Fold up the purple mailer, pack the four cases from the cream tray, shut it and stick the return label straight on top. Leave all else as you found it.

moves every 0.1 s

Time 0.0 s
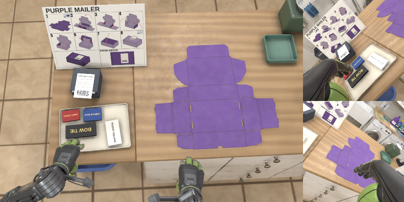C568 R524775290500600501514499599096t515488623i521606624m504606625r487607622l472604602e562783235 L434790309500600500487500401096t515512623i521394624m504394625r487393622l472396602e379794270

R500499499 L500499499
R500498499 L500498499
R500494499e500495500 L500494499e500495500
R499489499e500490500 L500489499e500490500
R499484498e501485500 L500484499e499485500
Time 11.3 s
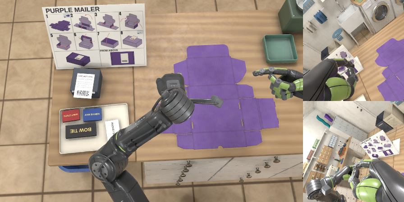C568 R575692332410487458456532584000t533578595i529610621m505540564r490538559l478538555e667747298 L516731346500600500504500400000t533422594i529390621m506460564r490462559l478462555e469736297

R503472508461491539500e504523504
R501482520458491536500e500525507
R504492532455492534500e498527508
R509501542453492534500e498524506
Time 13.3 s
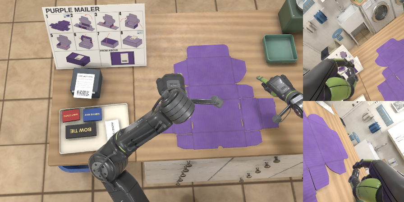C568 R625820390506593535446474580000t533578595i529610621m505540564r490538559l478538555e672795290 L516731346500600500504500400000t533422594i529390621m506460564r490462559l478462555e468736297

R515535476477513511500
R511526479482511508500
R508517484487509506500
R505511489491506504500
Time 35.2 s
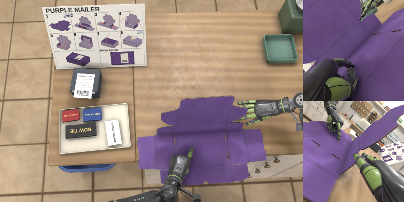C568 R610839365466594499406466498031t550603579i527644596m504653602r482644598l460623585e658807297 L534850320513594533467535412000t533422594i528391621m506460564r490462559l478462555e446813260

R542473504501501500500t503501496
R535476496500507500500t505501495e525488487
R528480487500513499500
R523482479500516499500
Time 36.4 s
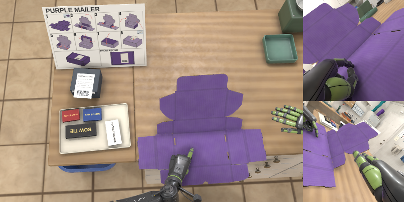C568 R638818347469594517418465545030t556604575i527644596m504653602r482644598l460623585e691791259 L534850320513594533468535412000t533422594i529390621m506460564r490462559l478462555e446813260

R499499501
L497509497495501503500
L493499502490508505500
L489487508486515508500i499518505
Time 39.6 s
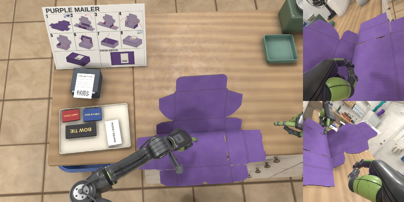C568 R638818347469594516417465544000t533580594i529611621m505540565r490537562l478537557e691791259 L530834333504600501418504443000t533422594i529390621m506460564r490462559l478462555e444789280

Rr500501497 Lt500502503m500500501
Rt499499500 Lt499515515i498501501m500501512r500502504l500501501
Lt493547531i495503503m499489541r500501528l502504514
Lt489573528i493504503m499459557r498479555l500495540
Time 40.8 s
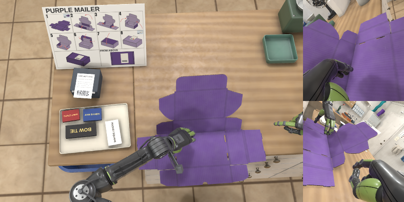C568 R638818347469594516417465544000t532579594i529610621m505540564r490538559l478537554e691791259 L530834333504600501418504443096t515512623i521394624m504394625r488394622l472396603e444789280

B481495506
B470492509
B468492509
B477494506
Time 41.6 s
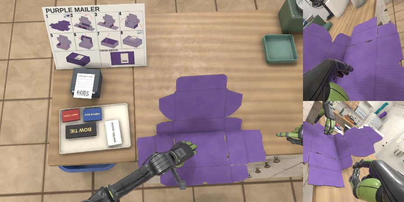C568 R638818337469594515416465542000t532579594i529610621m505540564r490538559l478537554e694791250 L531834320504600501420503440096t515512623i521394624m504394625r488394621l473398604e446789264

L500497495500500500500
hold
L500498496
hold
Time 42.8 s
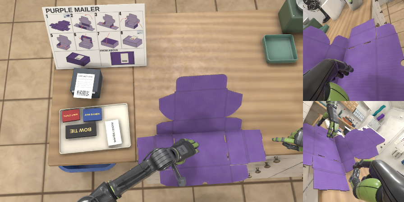C568 R633823330465592519419460543000t532579594i529610621m505540564r490538559l478537554e696788243 L534834322503600500415502448094t515507624i521398625m504398625r488398622l472402605e449789268

R475522466504503508500 L513496514500514501500t500486500i500514500m500513500r500512500l500510504
R475521468504503507500 L512497513501513501500t500499500i500507500
R474522468503503507500 L511497513501512500500t500490500i500506500m500505500r500509500l500504501
R474522467503502507500e498522478 L511497512500512500500t500497500i500504500m500505500r499505500
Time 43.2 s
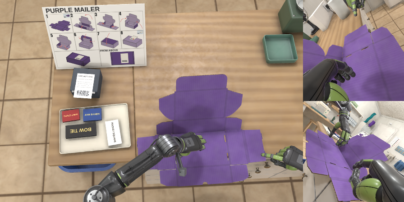C568 R622832317457586526425450543000t532578594i529610621m505540564r490538559l478537554e699781235 L540833328501600500406501466068t515495625i521412625m504410625r488410622l472412609e456790276

R471523464504503508500e492541469 L512498512500514501500t500499500i500501500m500501500r499505500
R467523463504505508500e488545464 L512500511501514501500t501488499i500509500m500505500
R463521463505509506500e486537467 L509502509501510501500t499500500i500501500m500500501r500501500
R459519464505513505500 L505506506500505500500t500490499i500506500m500503500
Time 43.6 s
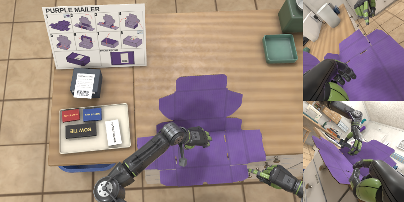C568 R608842303451579536435439546000t532578594i529610621m505540564r490538559l478537554e694798221 L545833333500600500401500484053t515485624i521419625m504415625r487415622l472413609e464790283

R457517465504515505500 L502508503t500506500i500497500m500501500
R456516466504515505500 L500511501500500500500t500505500
R456515467505515505500 L499511500
R457513470505514504500 L499511499
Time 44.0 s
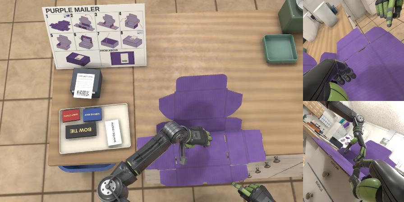C568 R590850290455573552452431554000t532578594i529610621m505540564r490538559l478537554e679816203 L545838334500600500401500486059t515490624i521416625m504415625r487415622l472413609e466793284

R464512479504512503500e436531446 L499509498
R471514489502511502500e443521461 L500508499
R476516494501510502500e463515483 L500507500
R476515498502509501500 L500507500
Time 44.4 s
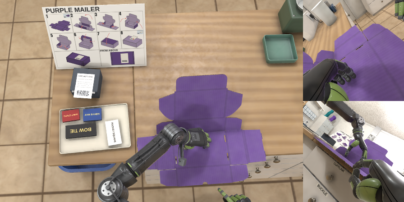C568 R578856284463569562465428559000t532578594i529610621m505540564r490538559l478537554e656826187 L545841334500600500401500486060t515491624i521416625m504415625r487415622l472413609e466794283

R474514505502510501500 L501509500
R473510514502509501500 L501507500
R477503521501506500500e457518502
R485499520 L499505499t500498500
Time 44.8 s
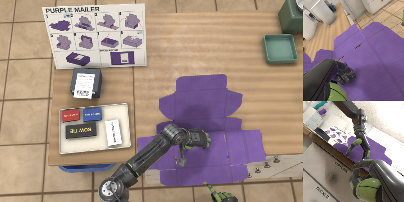C568 R567860290470567568473426561000t532578594i529610621m505540564r490538559l478537554e640834188 L545843334500600500401500486061t515492624i521416625m504416625r487415622l472413609e467795283

R494499511500501500500
R499499503
hold
Lt500498500
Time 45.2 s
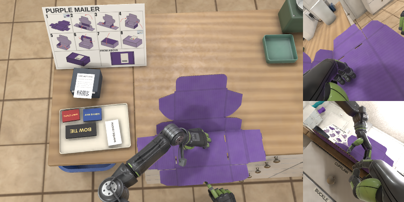C568 R566860292471567568474426562000t532578594i529609622m505540564r490538559l478537554e635836188 L545843334500600500401500486061t515492624i521416625m504416625r487415622l472413609e467795283

Re495498496
R500499501i499502499e484496489
R500499501500500501500i499503499e478494486 Lt500497501
Re481495488 Li499499500
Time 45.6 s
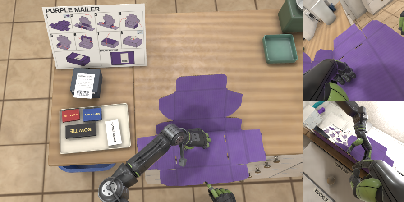C568 R566860293471567568473426561000t532578594i529608622m505540564r490538559l478537554e630834184 L545843334500600500401500486061t515492624i521416625m504415625r487415622l472413609e467795283

Re485496491 Lm500500501
Ri500503499
Re491497495 Li501500500
Lt500499500i501501500
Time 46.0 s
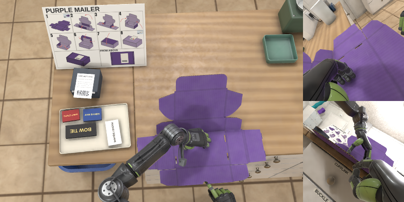C568 R566860292471567569473425561000t532578594i529610621m505540564r490538559l478537554e625833182 L545843334500600500401500486061t515491625i520415625m504416625r487415622l472413609e467795283

Lt500495500i500503500m500501500
R501500501 Lt500490499i500506500m500503499
Re493498497 Lt501488499i500506500
R501499501499501500500 Lt500490499i500503500
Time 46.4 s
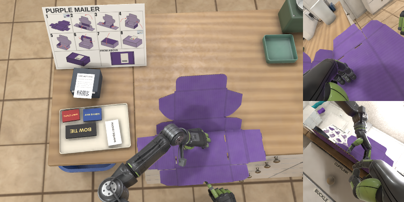C568 R566860293470566569473425561000t532578594i529610621m505540564r490538559l478537554e624833181 L545843334500600500401500486056t515489624i521419625m504418625r487415622l472413609e467795283

Ri500501499 Lt500494500i500501500m500500501
R501500501 Lt500497500i500499500m500499500
R501499501 Lt501500500m500498500
R501491502 L501507499t500501500i500498500m500498500
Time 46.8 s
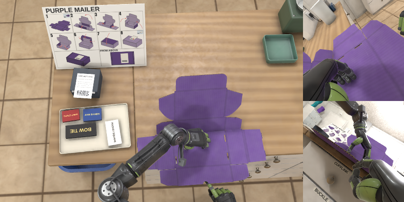C568 R566860292471567568474426562000t532578594i529609621m505540564r490538559l478537554e622832180 L545843334500600500401500485054t515487624i521419625m504418625r487415622l472413609e467795283

R501480505499499500500i499502500 L501510499
R501473508499497499500e502503504 Lt500501500i500497500
R502471510498495499500e509508511
R504472513497493499500e515514520 L500510499t500501500
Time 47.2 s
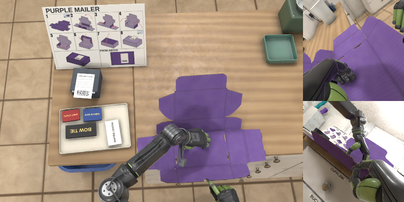C568 R566851295469569566470428562000t532578594i528606623m505540564r490538559l478537554e623833182 L545843334500600500401500486055t515488624i521420625m504417625r487415622l472413609e467795283

R504474517496491498500i500504498e520519532
R505478521495490497500i500508496e523522544
R505482525495490497500i500511496e527522554 Lt500501501
R504488527495491497500i500512496
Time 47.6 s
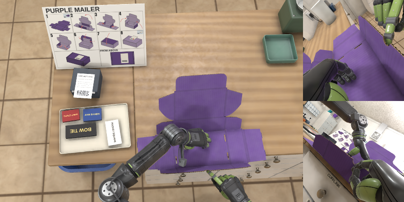C568 R567842303464575556458434562000t532578594i528602623m505540564r490538559l478537554e633842199 L545843334500600501401500485055t515489624i521420625m504417625r487415622l472413609e467795283

R503492530495492496500i500513496
R502499530496495497500i500511496
R500506528i499510496
R499510523 Lt500501500i500497500
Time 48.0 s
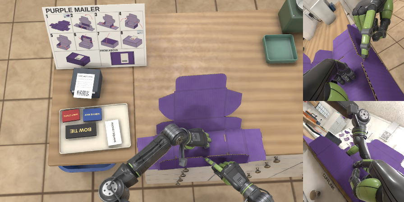C568 R568840314462578549451438561000t532578594i530613620m505540564r490538559l478537554e639846219 L546843334500600500401500485056t515489624i521419625m504417625r487415622l472413609e467795283

R499511518
R500509512i498502499
hold
R501499494i497499500
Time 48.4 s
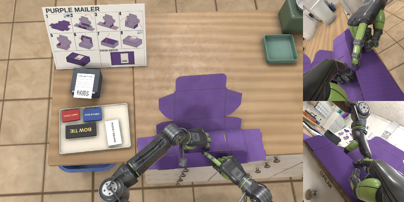C568 R568843319461578549451438561000t532578594i530619617m505540564r490538559l478537554e639846223 L546843334500600500401500486057t515489624i521418625m504417625r487415622l472413609e467795283

R502492483498500499500
R505489477498498498500i497497501
R508490476497496497500i498494503
R515491481495492496500i498493503
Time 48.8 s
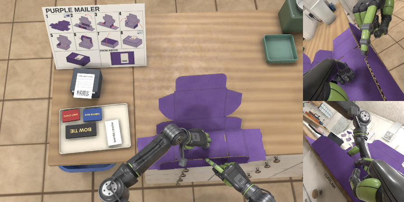C568 R569839310462580546448440561000t532578594i530619617m505540564r490538559l478537554e642845218 L546843334500600500401500486057t515489624i521417625m504417625r487415622l472413609e467795283

R523490487493487495500i498492504
R535491493493483493500i498494503
R546492498493480492500i498495502
R553493501493478492500i499494502e576437531
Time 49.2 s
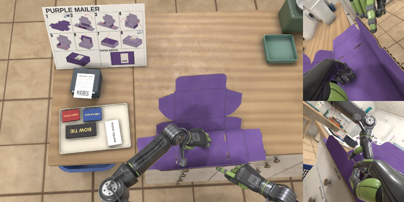C568 R582835304461587529429451551000t532578594i528610621m505540564r490538559l478537554e669832231 L546843334500600500401500486057t515489624i521417625m504417625r487415622l472413609e467795283

R555493503494478492500i499496502e561435522
R553496506495481492500i501500501e541447515
R550503510496483492500i502503499
R548509514496484492500
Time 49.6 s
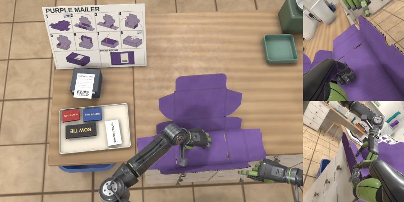C568 R605835305467594512411465530000t532578594i528608622m505540564r490538559l478537554e688811237 L546843334500600500401500486057t515490624i521418625m504417625r487415622l472413609e467795283

R547513516497486492500
R533511512498490494500
R513504505
R501500501
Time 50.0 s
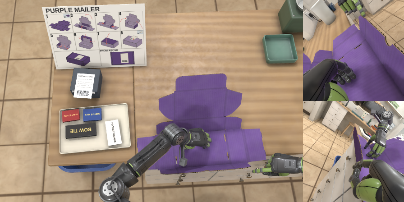C568 R619840310474596505405474518000t532578594i529610621m505540564r490538559l478537554e689808241 L546843334500600500401500486057t515490624i521418625m504418625r487415622l472413609e467795283

R499499500
hold
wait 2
R498500501
hold
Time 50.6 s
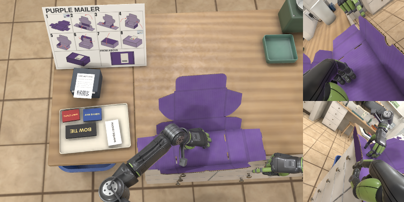C568 R619840310474597505405474518000t532578594i529610621m505540564r490538559l478537554e689808241 L546843334500600500401500486057t515490624i521418625m504418625r487415622l472413609e467795283

R498500501
hold
R499500500
R495501500
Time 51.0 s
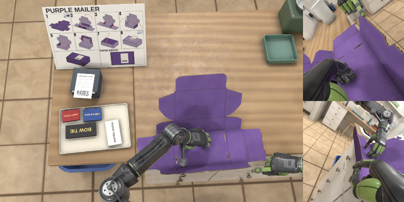C568 R618840310474597505405474518000t532578594i529610621m505540564r490538559l478537554e689808241 L546843334500600500401500486057t515490624i521418625m504418625r487415622l472413609e467795283

R484504501500498500500
R474506504500497499500
R474505508500497499500
R481502513500498500500
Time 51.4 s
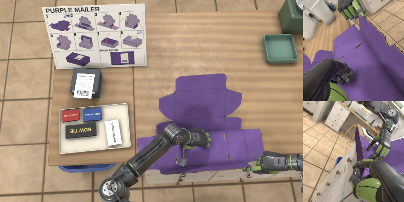C568 R609843313475597503404475515000t532578594i529610621m505540564r490538559l478537554e684813247 L546843334500600500401500486057t515490624i521418625m504417625r487415622l472413609e467795283

R492497521
R498493528
R494492529
R486491526
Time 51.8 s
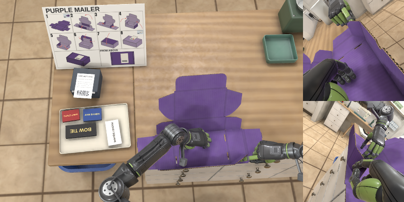C568 R606840324474597503404474514000t532578594i530609621m505540564r490538559l478537554e678816257 L546843334500600500401500486057t515490624i521418625m504417625r487415622l472413609e467795283

R478491521501500500500i498501500
R472493514
R469496506
R469499499i499502499
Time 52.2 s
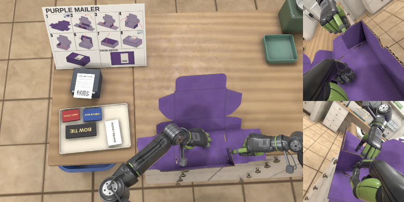C568 R595838329474596503405474514000t532578594i528609622m505540564r490538559l478537554e670818267 L546843335500600500401500486057t515490624i521418625m504417625r487415622l472413609e467795283

R471502491500500499500i500503499
R475504486
R482506485
R488507484
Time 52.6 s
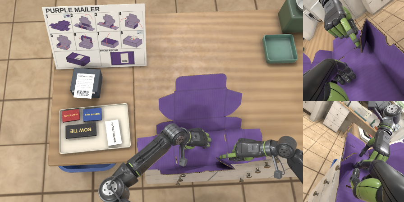C568 R586840324475597503404475514000t532578594i528611621m505540564r490538559l478537554e667821267 L546843335500600500401500486057t515490624i521418625m504417625r487415622l472413609e467795283

R490507484i501500500
R491506486
R495504492
R500499500
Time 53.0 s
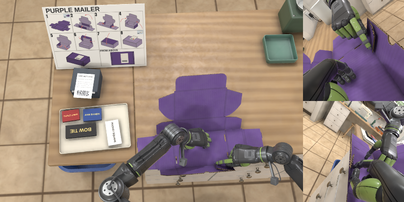C568 R583842319475597503404474514000t532578594i528611621m505540564r490538559l478537554e667823265 L546843334500600500401500486057t515490624i521418625m504417625r487415622l472413609e467795283

R508493512i501499500
R515489521
R520489522i501499500
R524492517
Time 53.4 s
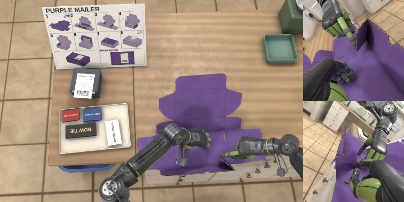C568 R590839327475597503404474514000t532578594i529610621m505540564r490538559l478537554e667820268 L546843335500600500401500486057t515490624i521418625m504417625r487415622l472413609e467795283

R528495509
R530497508
R531499516i499500500
R530500526500501501500
